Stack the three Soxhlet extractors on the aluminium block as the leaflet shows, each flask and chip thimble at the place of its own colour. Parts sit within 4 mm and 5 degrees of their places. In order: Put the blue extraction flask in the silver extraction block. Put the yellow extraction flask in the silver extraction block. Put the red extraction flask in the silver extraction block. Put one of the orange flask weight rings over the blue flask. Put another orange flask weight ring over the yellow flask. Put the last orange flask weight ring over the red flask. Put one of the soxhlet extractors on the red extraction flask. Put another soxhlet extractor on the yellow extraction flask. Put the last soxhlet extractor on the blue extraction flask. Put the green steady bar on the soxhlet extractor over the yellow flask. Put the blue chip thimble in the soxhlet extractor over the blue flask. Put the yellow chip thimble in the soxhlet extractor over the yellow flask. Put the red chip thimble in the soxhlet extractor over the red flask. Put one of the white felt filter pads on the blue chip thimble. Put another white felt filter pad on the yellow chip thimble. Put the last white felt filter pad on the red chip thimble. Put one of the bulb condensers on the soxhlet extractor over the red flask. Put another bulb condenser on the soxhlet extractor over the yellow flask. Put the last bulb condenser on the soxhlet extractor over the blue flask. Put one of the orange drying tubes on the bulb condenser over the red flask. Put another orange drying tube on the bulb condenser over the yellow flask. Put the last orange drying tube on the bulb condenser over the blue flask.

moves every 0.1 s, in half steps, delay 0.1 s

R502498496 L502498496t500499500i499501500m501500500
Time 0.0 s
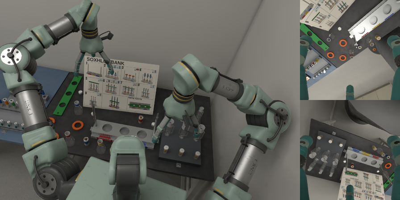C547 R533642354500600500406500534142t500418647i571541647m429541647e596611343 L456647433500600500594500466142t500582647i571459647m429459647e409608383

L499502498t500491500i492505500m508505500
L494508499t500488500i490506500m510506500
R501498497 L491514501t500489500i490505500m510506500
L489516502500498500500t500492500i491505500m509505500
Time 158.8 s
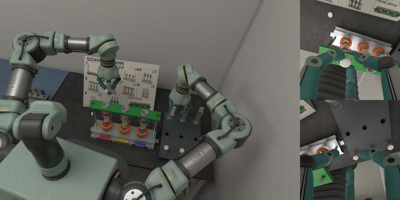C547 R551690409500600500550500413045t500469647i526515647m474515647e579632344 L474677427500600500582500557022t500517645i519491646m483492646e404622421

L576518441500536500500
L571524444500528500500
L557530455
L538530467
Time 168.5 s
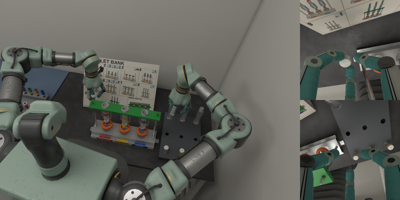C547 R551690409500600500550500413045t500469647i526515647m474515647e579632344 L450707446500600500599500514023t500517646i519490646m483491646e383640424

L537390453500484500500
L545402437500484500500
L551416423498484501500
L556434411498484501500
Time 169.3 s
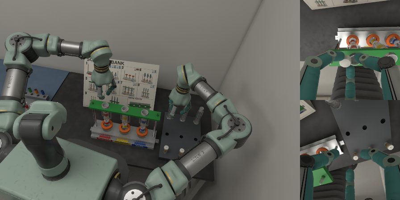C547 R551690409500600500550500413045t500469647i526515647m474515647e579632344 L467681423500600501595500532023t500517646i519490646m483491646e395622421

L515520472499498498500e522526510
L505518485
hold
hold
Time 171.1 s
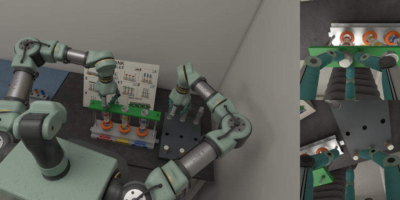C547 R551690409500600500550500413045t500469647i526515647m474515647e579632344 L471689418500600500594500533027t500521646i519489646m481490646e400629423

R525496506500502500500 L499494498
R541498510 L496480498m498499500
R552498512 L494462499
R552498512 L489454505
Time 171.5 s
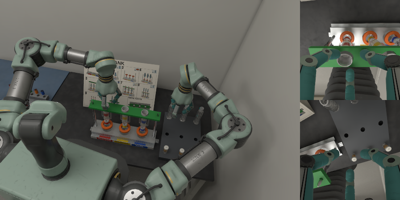C547 R554690410500600500549500413045t500469647i526515647m474515647e579632344 L471688418500600500594500533043t500530647i526486647m474485647e400628423

R541496510 L485456514
R524496504 L471472532
L456488551
R500498500 L440502570
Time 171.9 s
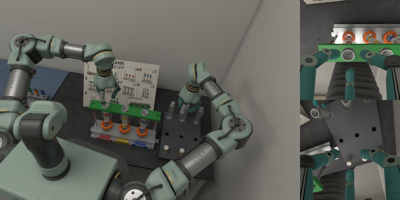C547 R563690412500600500549500413045t500469647i526515647m474515647e579632343 L469681420500600500594500533044t500530647i526485647m474485647e398624422

L432508580
L438508571
L451506554
L473502529
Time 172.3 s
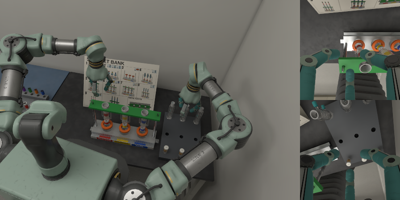C547 R563690413500600500549500413045t500469647i526515647m474515647e579632343 L458682433501600500594500533044t500530647i526485647m474485647e388625421

L487500510
hold
hold
hold
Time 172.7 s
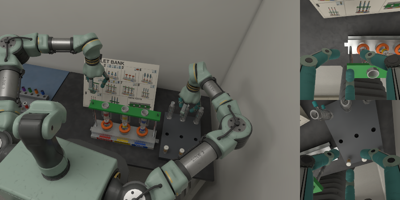C547 R563690413500600500549500413045t500469647i526515647m474515647e579632343 L455683437500600500594500533044t500530647i526485647m474485647e386625421

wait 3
R496496498
hold
hold
B500501504
B500505516
B500511534
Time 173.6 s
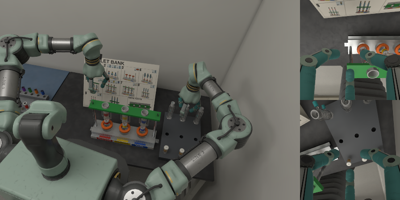C547 R563690413500600500549500413045t500469647i526515647m474515647e579632344 L454683437500600500594500533044t500530647i526485647m474485647e385625421

B500516550
B499520561
L491498501 B499522567
B499522567
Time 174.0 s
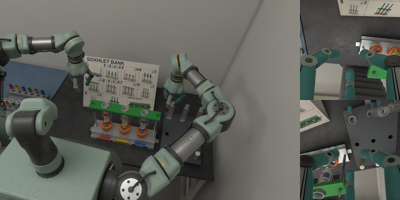C547 R542690429500600500560500420045t500469647i526515647m474515647e567632363 L432683439500600500589500545044t500530647i526485647m474485647e365625413

B500519562
B500516551
B500511536
R506500499 B499506519
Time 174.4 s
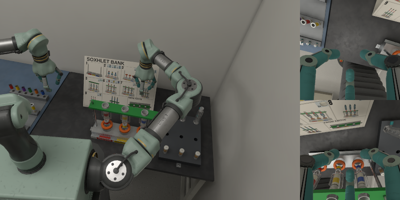C547 R513690445501600500572500431045t500469647i526515647m474515647e548632385 L402683437501600500580499559044t500530647i526485647m474485647e340625399

hold
hold
hold
hold
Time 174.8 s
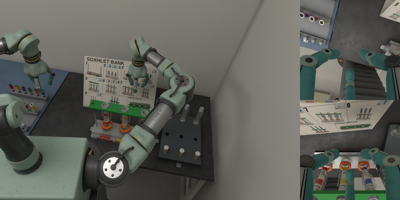C547 R505690448500600500576500435045t500469647i526515647m474515647e544632389 L395683434501600500577499563044t500530647i526485647m474485647e335625396

hold
hold
hold
hold
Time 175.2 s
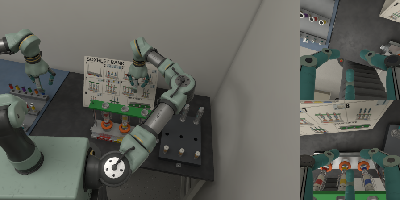C547 R505690449500600500576500435045t500469647i526515647m474515647e544632389 L395683435500600500577500563044t500530647i526485647m474485647e335625396

hold
R518498496
R541498491
R573496485
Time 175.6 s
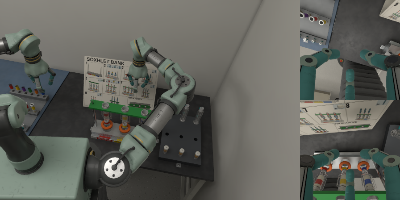C547 R505690448500600500576500435045t500469647i526515647m474515647e544632389 L395683435500600500577500563044t500530647i526485647m474485647e335625396

R599496481
R621498479
R632502477
R634514478
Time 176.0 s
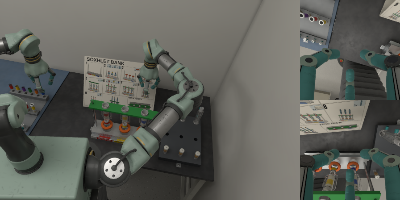C547 R521690446500600500576500435045t500469647i526515647m474515647e552633382 L395683435500600500577500563044t500530647i526485647m474485647e335625396

R630526478
R620540482
R605550484
R575552489
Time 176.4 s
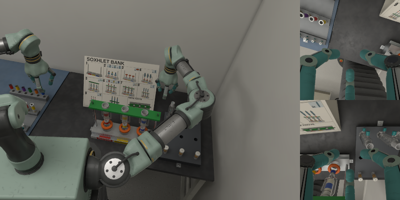C547 R544695443500600500576500435045t500469647i526515647m474515647e560636373 L395683435500600500577500563044t500530647i526485647m474485647e335625396

R547546492
R520528495
R507512496
hold
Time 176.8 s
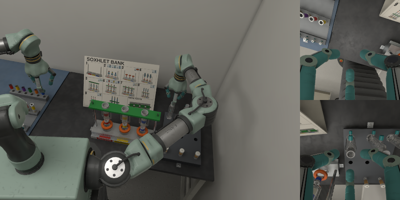C547 R555703441500600500576500435045t500469647i526515647m474515647e562641371 L395683435500600500577500563044t500530647i526485647m474485647e335625396

hold
hold
R498508497500498500500
R498520497
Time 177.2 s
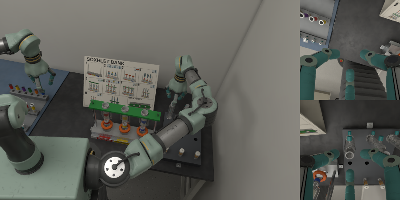C547 R555704441500600500576500435045t500469647i526515647m474515647e563641371 L395683435500600500577500563044t500530647i526485647m474485647e335625396

R496536498
R496546498
R496552498
R499552498
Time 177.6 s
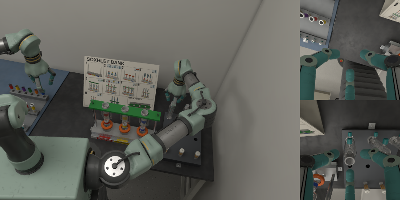C547 R555711441500600500576500435045t500469647i526515647m474515647e563644371 L395683435500600500577500563044t500530647i526485647m474485647e335625396

R499546498
R498536497
R496520498
hold
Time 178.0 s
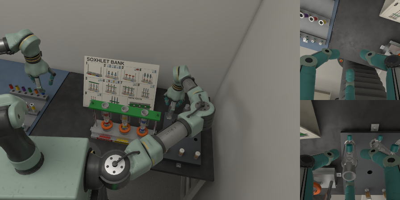C547 R555719441500600500576500435045t500469647i526515647m474515647e563648371 L395683435500600500577500563044t500530647i526485647m474485647e335625396

hold
Rt500504500i496498500m504497500
Rt500512500i489494500m511494500
Rt500512500i489494500m511494500
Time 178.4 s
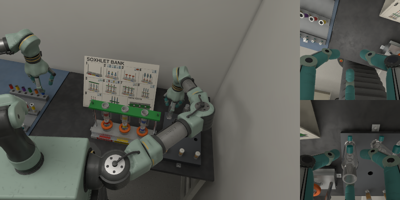C547 R555720441500600500576500435041t500471647i525514647m475514647e563649371 L395683435500600500577500563044t500530647i526485647m474485647e335625396

Rt500512500i490494500m510494500
Rt500502498i496498497m504497497
Rt500505496i492495494m508495494
Rm509494494
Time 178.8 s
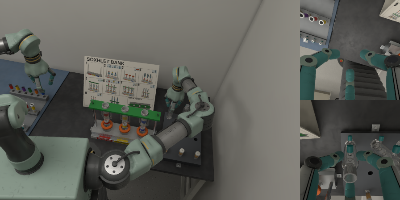C547 R555720441500600500576500435028t500478647i519511647m481511648e563649371 L395683435500600500577500563044t500530647i526485647m474485647e335625396

Ri493496496m508496496
R498496497t500504499i496498499m505497498
hold
hold
Ri495498498
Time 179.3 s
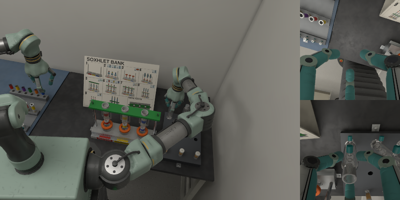C547 R555720441500600500576500435028t500478646i519511646m481511646e563649371 L395683435500600500577500563044t500530647i526485647m474485647e335625396

R499494498
R499480498
R497462499t500504498i494497498
R496446498
R495434496m506496497
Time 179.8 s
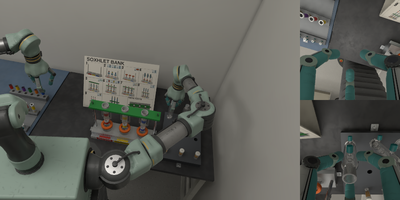C547 R555716441500600500576500435028t500478646i519511646m481511646e563648371 L395683435500600500577500563044t500530647i526485647m474485647e335625396

R486420492t500505498i493497497m507496497
R473406491t500506498i493496497m508496497
R453396485
R434394480
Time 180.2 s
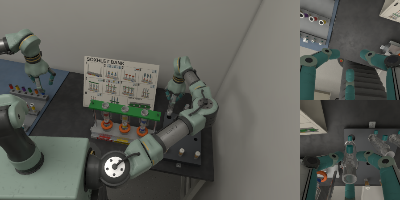C547 R553703440500600500576500435027t500478646i519511646m481511646e563642370 L395683435500600500577500563044t500530647i526485647m474485647e335625396

R419398475
R409404471
R404410470
R400414468
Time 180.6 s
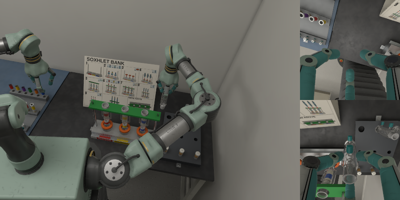C547 R541688437500600500576500435027t500478646i519511646m481511646e562633369 L395683435500600500577500563044t500530647i526485647m474485647e335625396

R398418469
R396420468
R394422469
R393424468
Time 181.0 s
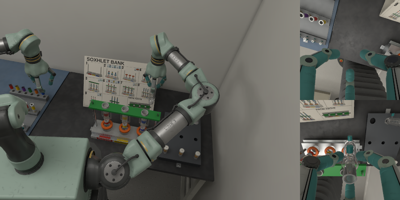C547 R524673432500600500576500435027t500478646i519511646m481511646e558625371 L395683435500600500577500563044t500530647i526485647m474485647e335625396

R392426466
R390430467
R387436466
R385446466m507495497
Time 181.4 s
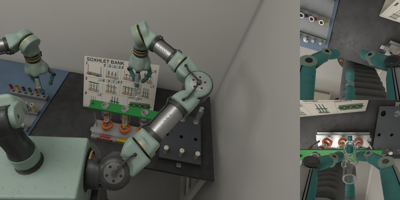C547 R503659426500600500576500435027t500478646i519511646m481511646e551617375 L395683435500600500577500563044t500530647i526485647m474485647e335625396

R379462464
R378478463
R385500466
R396516468
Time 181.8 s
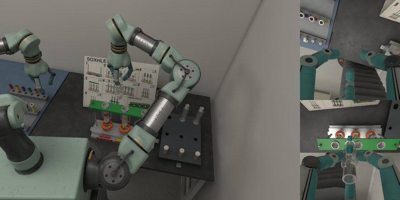C547 R484654421500600500576500435027t500478646i519511646m481511646e540611382 L395683435500600500577500563044t500530647i526485647m474485647e335625396

R422528477
R449530482
R477522489
hold
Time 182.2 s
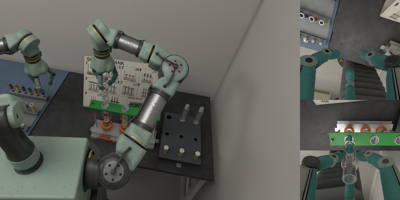C547 R468658417501600500576500435027t500478646i519511646m481511646e532613389 L395683435500600500577500563044t500530647i526485647m474485647e335625396

hold
hold
hold
hold
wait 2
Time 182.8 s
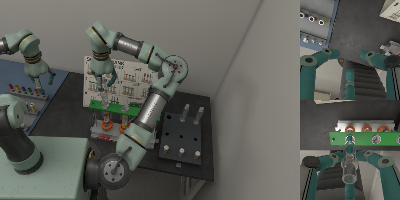C547 R468659417500600500576500435027t500478646i519511646m481511646e531614390 L395683435500600500577500563044t500530647i526485647m474485647e335625396

R502498499
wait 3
R500508500
R500518500
R500528500
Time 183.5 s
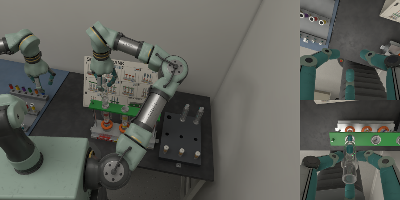C547 R468660417500600500576500435027t500478646i519511646m481511646e532614390 L395683435500600500577500563044t500530647i526485647m474485647e335625396

R500532500
R500536500
R501538497
R500526496
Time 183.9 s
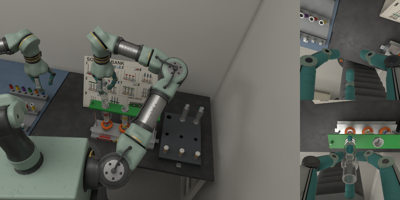C547 R468666417500600500576500435027t500478646i519511646m481511646e532618391 L395683435500600500577500563044t500530647i526485647m474485647e335625396

hold
hold
hold
hold
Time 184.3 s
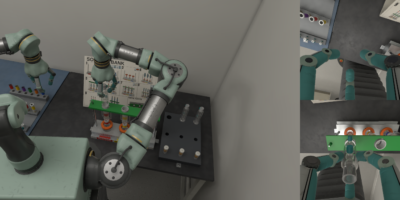C547 R468669417500600500576500435027t500478646i519511646m481511646e533620392 L395683435500600500577500563044t500530647i526485647m474485647e335625396

R501498497t500504499i494498498m506496498
Rt500501499i498499499m502499499
Rt500499500i501500500m499500500
Rt500498500i502501500m498501500
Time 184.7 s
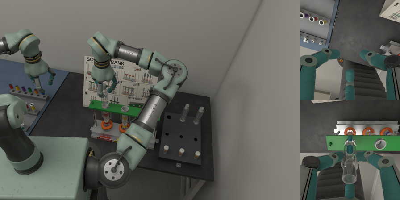C547 R468669417500600500576500435028t500478646i519511646m481511647e533620392 L395683435500600500577500563044t500530647i526485647m474485647e335625396

Rt500498500i502501500m498501500
Rt500498500i502501500
Rt500499500i502501500m499501500
Rm499501500
R501494497t500496500i504502500m496502500
R501480497t500494500i505503500m495503500
R501460497
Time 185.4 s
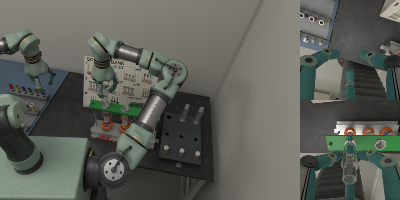C547 R468669417500600500576500435036t500474646i523513647m477513647e533620392 L395683435500600500577500563044t500530647i526485647m474485647e335625396

R499440498
R499430498
R502434499
R508444497
